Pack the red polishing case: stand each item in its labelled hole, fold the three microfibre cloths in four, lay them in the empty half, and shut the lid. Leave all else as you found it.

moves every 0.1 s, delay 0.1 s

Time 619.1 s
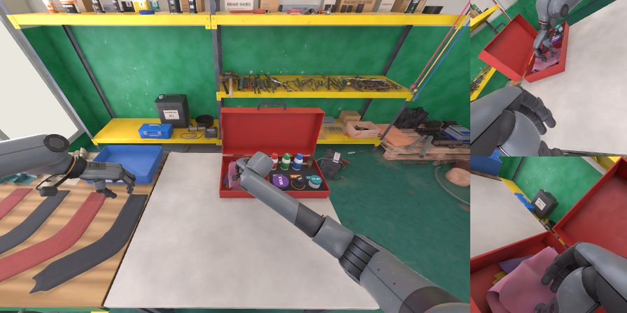C542 R504652381497600509466490594025t517526623i525568625m506568625r487540567e573611285 L402624340500600500417500444030t517477624i526430624m506430624r487460567e376537249 E500542

R513501501501500500500
R514500501
R514500501
R513500500
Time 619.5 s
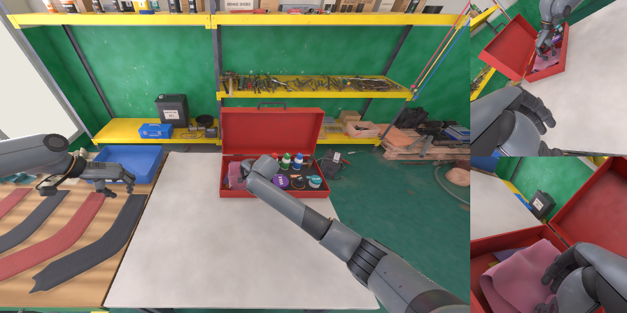C542 R511652382497599510466489594025t517526623i525568625m506568625r487540567e578610284 L402623340500600500417500444030t517477624i526430624m506430624r487460567e376537249 E500542

R513500500
R514500501
R513500501
R513499501
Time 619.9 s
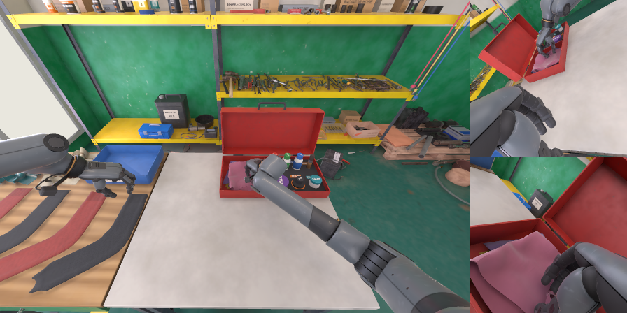C542 R516652382497599510466489594025t517526623i525568625m506568625r487540567e581610283 L402623340500600500417500444030t517477624i526430624m506430624r487460567e376537249 E500542

R513499501
R513500501
R512500501
R510500501
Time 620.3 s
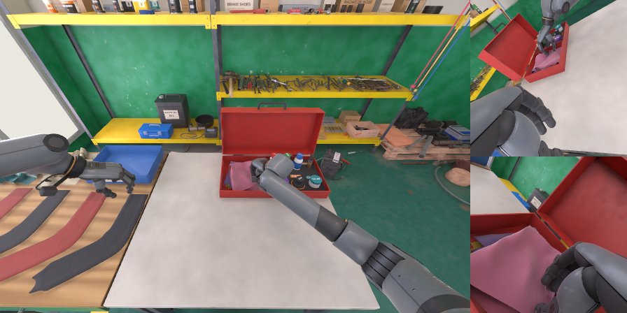C542 R522652383497599510466489594025t517526623i525568625m506568625r487540567e584609282 L402623340500600500417500444030t517477624i526430624m506430624r487460567e376537249 E500542

R507500500
R505500500
hold
hold
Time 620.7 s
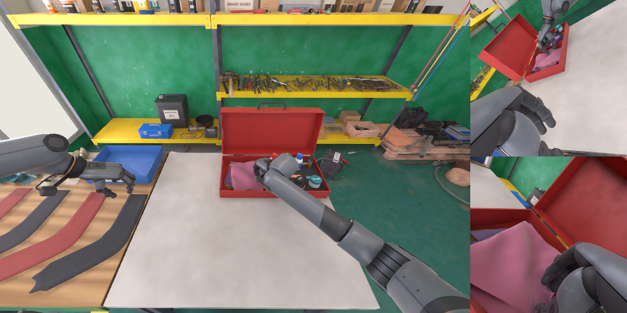C542 R524652383497599510466489594025t517526623i525568625m506568625r487540567e586609281 L402623340500600500417500444030t517477624i526430624m506430624r487460567e376537249 E500542

hold
hold
hold
R499500500
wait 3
R500497500
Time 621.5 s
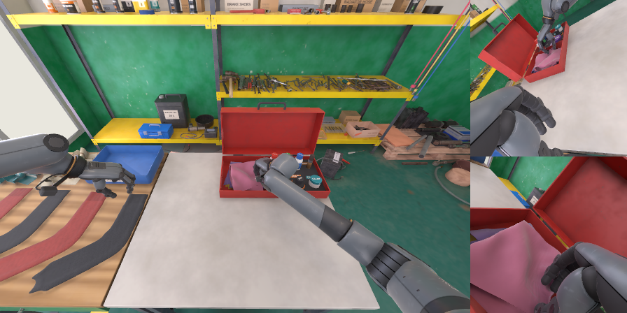C542 R524652383497599510466490594025t517526623i525568625m506568625r487540567e585609282 L402623340500600500417500444030t517477624i526430624m506430624r487460567e376537249 E500542

R499492499
R499485499
R498480500500499500500
R497479501499495500500
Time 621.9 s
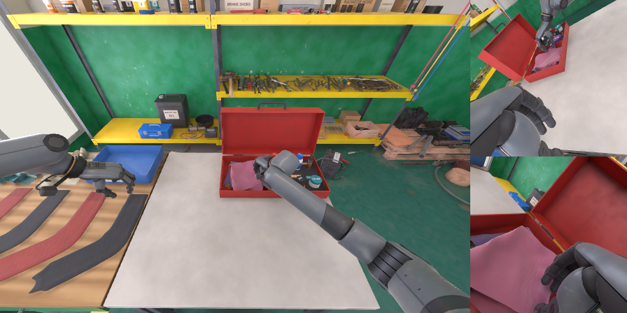C542 R523645383497599510465490593025t517526623i525568625m506568625r487540567e586608283 L402623340500600500417500444030t517477624i526430624m506430624r487460567e376537249 E500542

R495479501498492500500
R495482502498491499500
R495484502498490499500
R495485502498490499500
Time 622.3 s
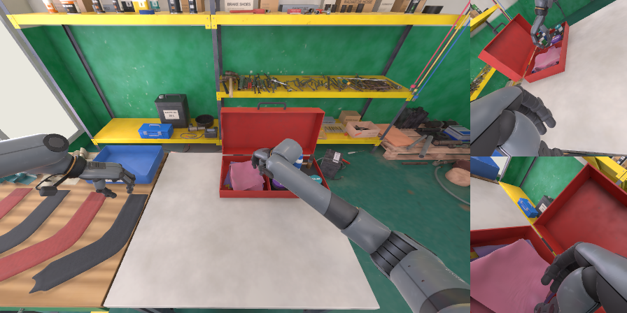C542 R521638383497600507453493588025t517526623i525568625m506568625r487540567e588603287 L402623340500600500417500444030t517477624i526430624m506430624r487460567e376537249 E500542

R496485502498490499500
R496486502498490499500
R495485502498490499500
R495485503498490499500
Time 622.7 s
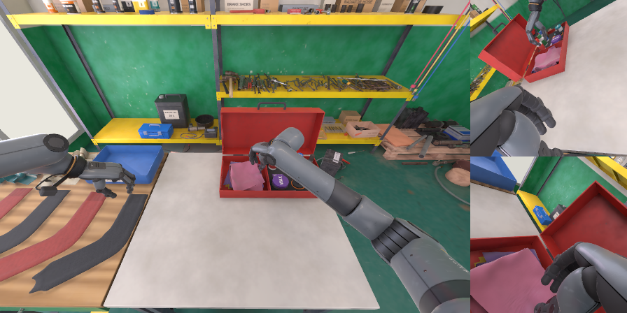C542 R519632384498600504440496580025t517526623i525568625m506568625r487540567e588597292 L402623340500600500417500444030t517477624i526430624m506430624r487460567e376537249 E500542

R496486503498490499500
R496487502498491499500
R497489501498492499500
R497492501499494499500
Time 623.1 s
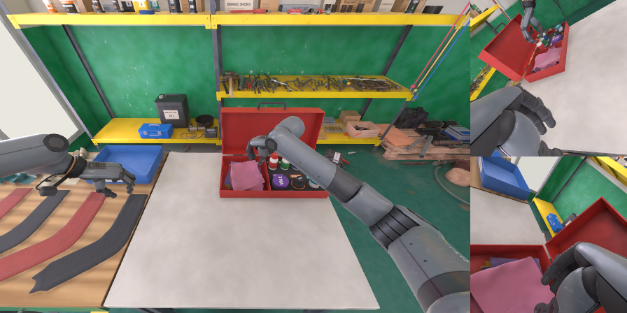C542 R518626385500600501429499570025t517526623i525568625m506568625r487540567e587592296 L402623340500600500417500444030t517477624i526430624m506430624r487460567e376537249 E500542

R498495500
R500498500500499500500
hold
R500500500
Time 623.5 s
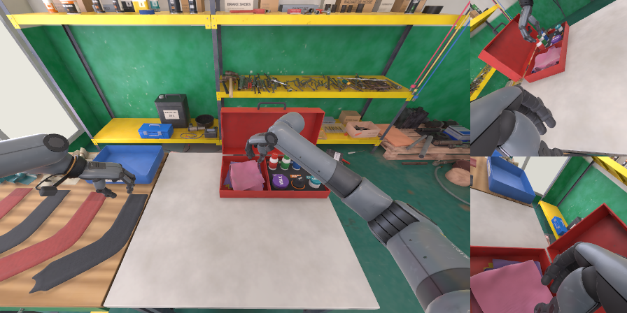C542 R517625385500600500427500568025t517526623i525568625m506568625r487540567e586591297 L402623340500600500417500444030t517477624i526430624m506430624r487460567e376537249 E500542

hold
R500499500t500497500i500503500m500503500
R502495502500502500500t500496500i500504500m500504500e502495502
R505489506501504501500m500504500
R508480511502508502500
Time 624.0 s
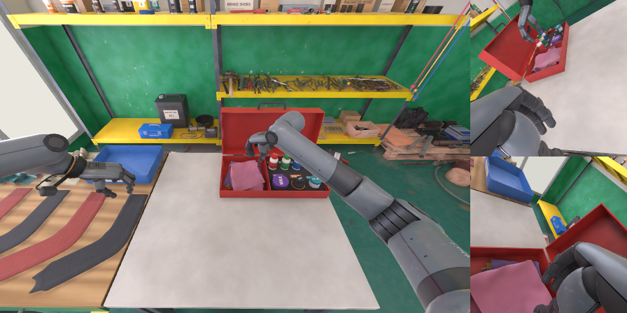C542 R519622387499600501430498572033t517522623i526572625m506572625r487540567e587590297 L402623340500600500417500444030t517477624i526430624m506430624r487460567e376537249 E500542

R511471515503511502500
R514463519504514502500
R516458521505516503500
R517456522505516503500
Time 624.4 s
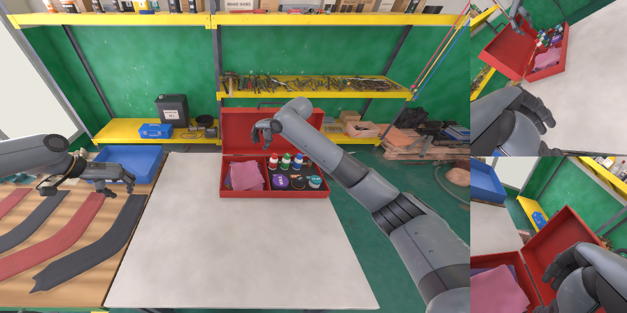C542 R525605396496600508448491585033t517522623i526572625m506572625r487540567e587586300 L402623340500600500417500444030t517477624i526430624m506430624r487460567e376537249 E500542

R517457522505517503500
R517458523505517503500
R516460525506517502500
R513465528507516502500
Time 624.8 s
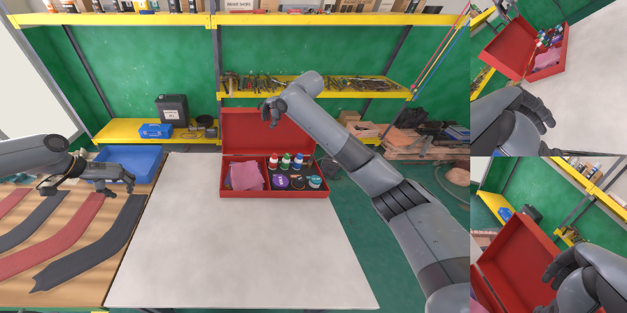C542 R531589406495599516469483594033t517522623i526572625m506572625r487540567e585579304 L402623340500600500417500444030t517477624i526430624m506430624r487460567e376537249 E500542

R511471532508516501500
R510475535508516501500
R509479537508515501500
R507489538506510500500
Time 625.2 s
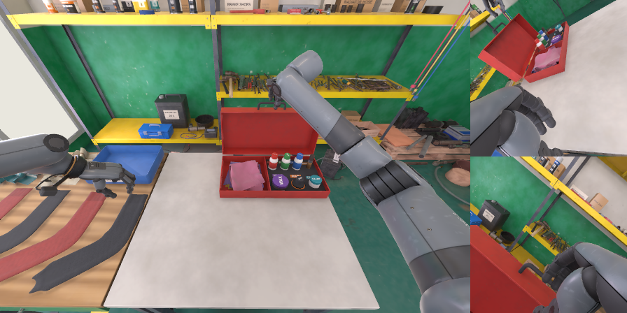C542 R535577422497596527493472596033t517522623i526572625m506572625r487540567e576571310 L402623340500600500417500444030t517477624i526430624m506430624r487460567e376537249 E500542

R504498537504505500500
R502502528
R501503516
R501502507
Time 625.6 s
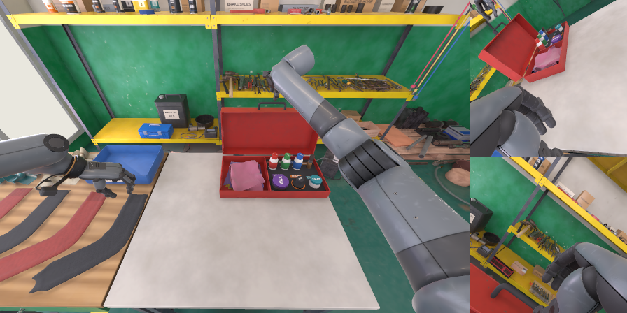C542 R537577434498595530497470595033t517522623i526572625m506572625r487540567e564563314 L402623340500600500417500444030t517477624i526430624m506430624r487460567e376537249 E500542

hold
hold
hold
hold
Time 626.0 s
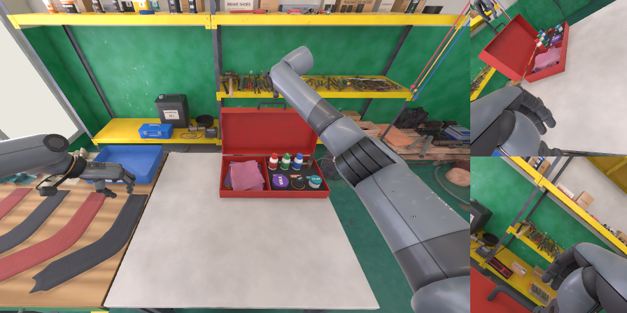C542 R536577435499595531497469595033t517522623i526572625m506572625r487540567e564563314 L402623340500600500417500444030t517477624i526430624m506430624r487460567e376537249 E500542

hold
R500502499t500501500m500499500
R501503499t500508499i500497500m500496499r500500499
R501506499t500502500i500498500m500497500
R500509499t500504499i500498499m500497499
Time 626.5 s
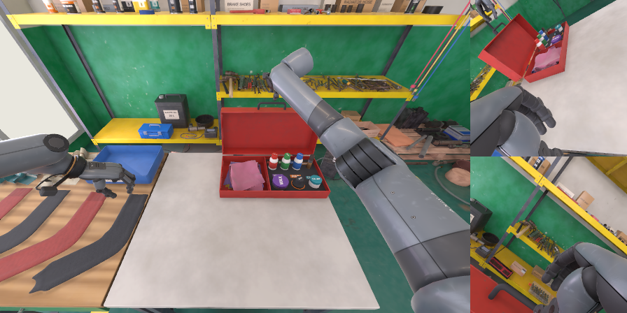C542 R537579435499595531497469595027t517526623i526570625m506569624r487540567e564564314 L402623340500600500417500444030t517477624i526430624m506430624r487460567e376537249 E500542

R500512501t501512497i499494498m500494498r500500497
R500513503t500501500i500499500m500499500r500500501
R500514503t500505499i500497500m500497499r500500499
R500514503t499492502i500502501m500503501r500500502
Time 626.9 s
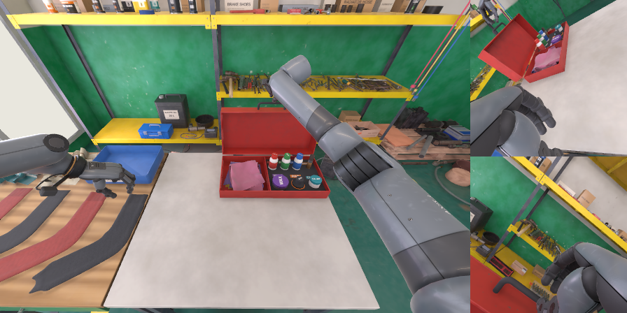C542 R537585436499595531497469595018t517532622i525567624m506566623r487540566e564566313 L402623340500600500417500444030t517477624i526430624m506430624r487460567e376537249 E500542

R500512504r500500501
R499510503
R500506502
R501504501
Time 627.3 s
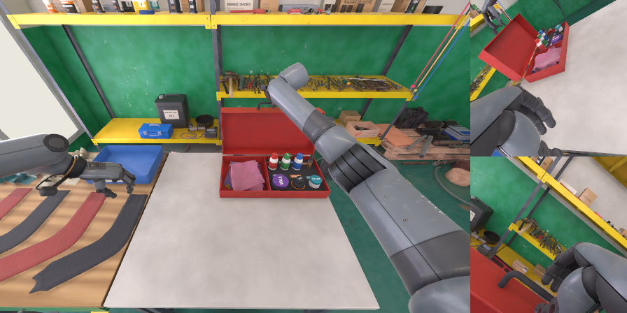C542 R536589437499595531497469595027t516525623i525568624m506569624r487540567e562567314 L402623340500600500417500444030t517477624i526430624m506430624r487460567e376537249 E500542

hold
R499501500
hold
hold
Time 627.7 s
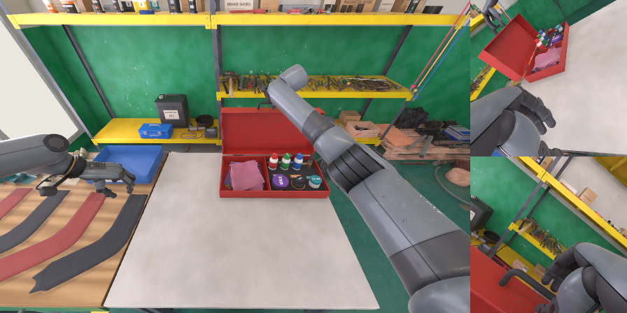C542 R536589437499595531497469595027t516525623i525568624m506569624r487540567e561567314 L402623340500600500417500444030t517477624i526430624m506430624r487460567e376537249 E500542

Rt500503500i500498500m500498500
Rt500506500i500496500m500496500
R501500500m500496500
Rt500505500i500496500m500496500
Rt500504500i500496500m500496500
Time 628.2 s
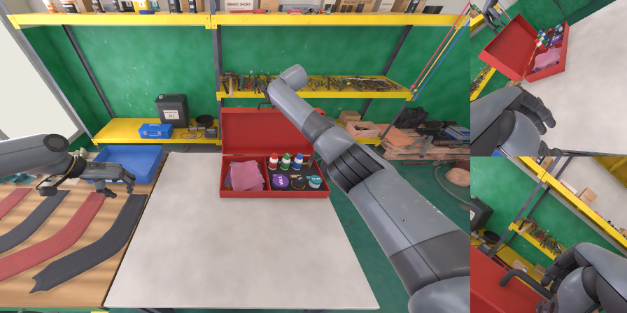C542 R536589437499595531497469595018t516530623i525565624m506565624r487540567e561567314 L402623340500600500417500444030t517477624i526430624m506430624r487460567e376537249 E500542

Rt500504500i500496500m500496500
Rt500504500i500496500m500496500
Rt500504500i500496500m500496500
Rt501500500i500501500m500499500
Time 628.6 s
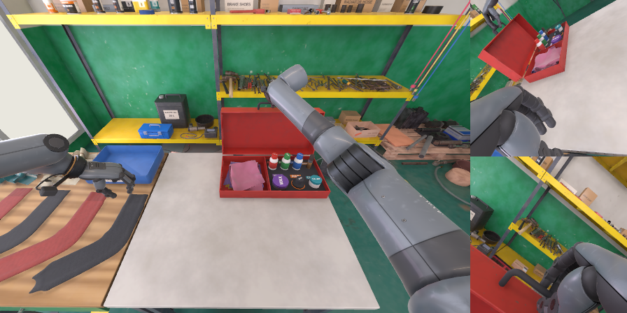C542 R536589437499595531497469595009t516535624i525561625m506561625r487540567e561567314 L402623340500600500417500444030t517477624i526430624m506430624r487460567e376537249 E500542

Rt501503499i500499499m500499499r500500499
Rt501508497i500496498m500497498r500500497
Rt501511496i500494498m500495497
Rr500500497
R500500499m500494498r500500497
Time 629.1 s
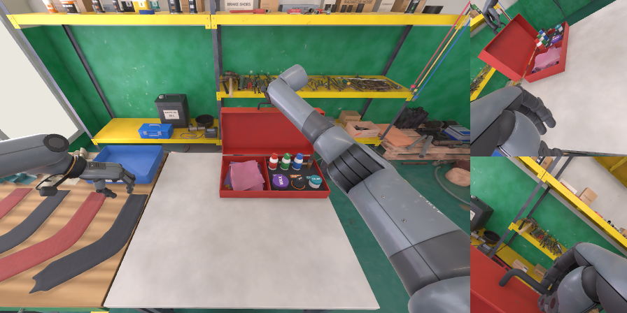C542 R536590437499595531497469595005t517538623i525560624m506560624r487540564e561567313 L402623340500600500417500444030t517477624i526430624m506430624r487460567e376537249 E500542

R500501500r500500497
R500501500r500500497
R500502500m500495498r500500497
hold
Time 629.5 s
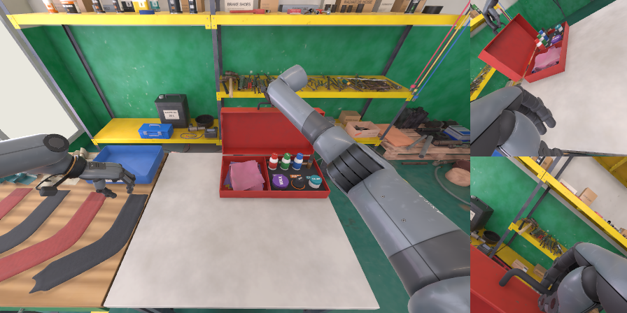C542 R536590438499595531497469595005t517538622i525560624m506560624r487540559e561567314 L402623340500600500417500444030t517477624i526430624m506430624r487460567e376537249 E500542

R500503500r500501498
hold
hold
Rr500501499
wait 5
Rt501504499i500497499m500497499
R500503500t501500500i500499500m500499500
Rt500499500i500501500m500501500
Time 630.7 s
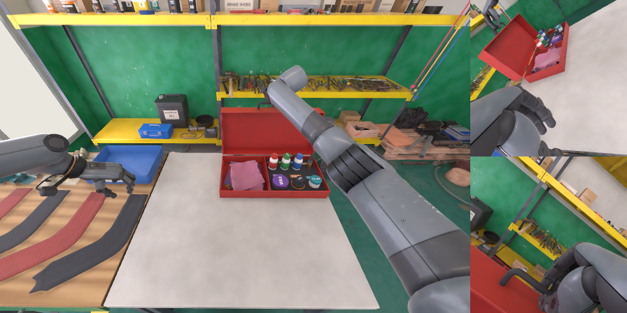C542 R536590438499595531497469595006t517537623i525560624m506560624r487542557e561567314 L402623340500600500417500444030t517477624i526430624m506430624r487460567e376537249 E500542

Rt500498500i500502500m500502500
Ri500502500m500502500
Rt500497500r500500501
Rt500496500m500501500r500499505
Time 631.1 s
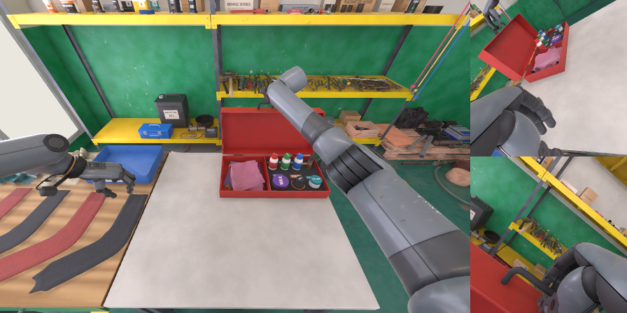C542 R536591437499595531497469595010t517535623i525562624m506562624r487542557e561567313 L402623340500600500417500444030t517477624i526430624m506430624r487460567e376537249 E500542

Rt500496501m500501500r500499505
Rt500496501i500501500r500499506
Rr500499505
hold
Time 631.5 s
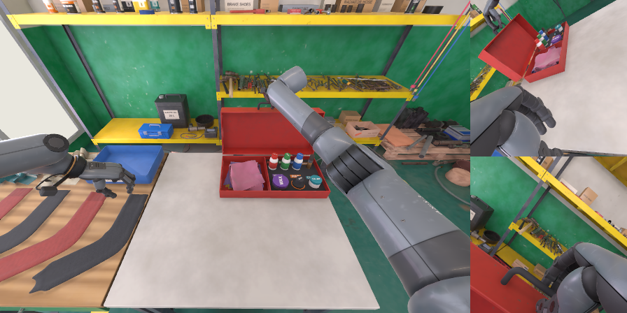C542 R536591437499595531497469595016t517531623i525563624m506563624r487540564e561567313 L402623340500600500417500444030t517477624i526430624m506430624r487460567e376537249 E500542

hold
Rt500505500i500497500m500496500r500500501
hold
Rt500505500i500497500m500496500
Rt500503500i500496500m500500501
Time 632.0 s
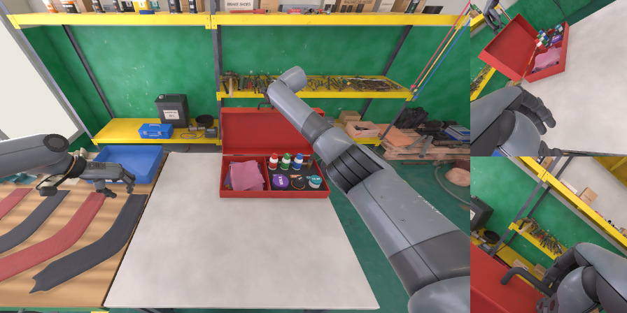C542 R536591438499595531497469595009t517534624i525561624m506560625r487540566e561567314 L402623340500600500417500444030t517477624i526430624m506430624r487460567e376537249 E500542

Rm500501500
Rt500501499i500501500m500498499
Rt500505498i500499499m500496498r500500498
Rt501509497i500496499m500494498r500500497
Rt501510496i500495498m500494497
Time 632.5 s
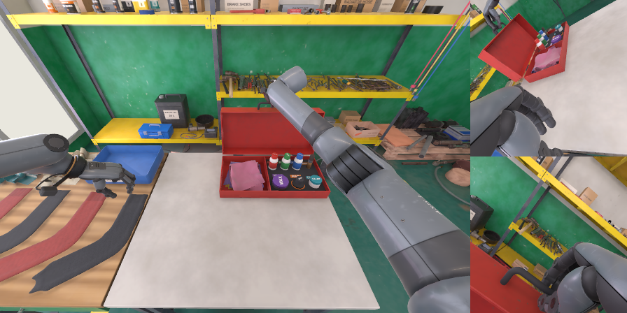C542 R536591438499595531497469595003t517539622i525559624m506559624r487540565e561567313 L402623340500600500417500444030t517477624i526430624m506430624r487460567e376537249 E500542

Rt501509497r500500497
Rm500494498r500500497
Ri500496499r500500497
Rr500500497
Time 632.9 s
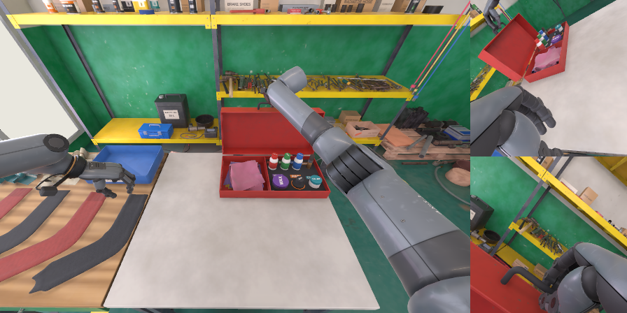C542 R536591437499595531497469595001t517540622i525558624m506558624r487540561e561567313 L402623340500600500417500444030t517477624i526430624m506430624r487460567e376537249 E500542

hold
Rr500501497
hold
hold
R501498499r500501499
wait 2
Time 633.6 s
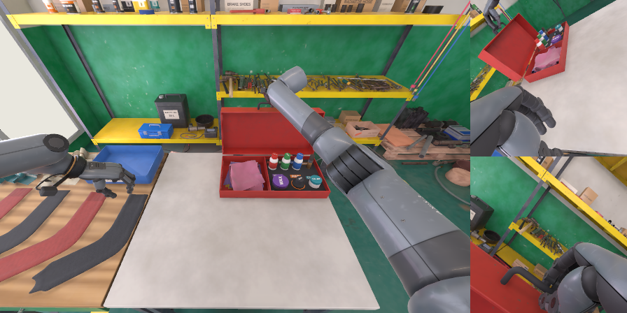C542 R536591437499595531497469595001t517540622i525558624m506558624r487542557e561567313 L402623340500600500417500444030t517477624i526430624m506430624r487460567e376537249 E500542

R500497497
R500496494501500500500
R501495491502500500500
R501494488502500500500e521510494
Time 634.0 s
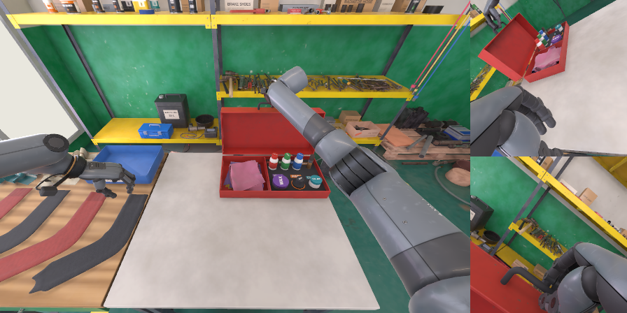C542 R536590435499595532497468595002t517539622i525558624m506558624r487542557e565570312 L402623340500600500417500444030t517477624i526430624m506430624r487460567e376537249 E500542

R501494484503500500500
R501493480504500500500
R501493476505500500500
R501494474505500500500
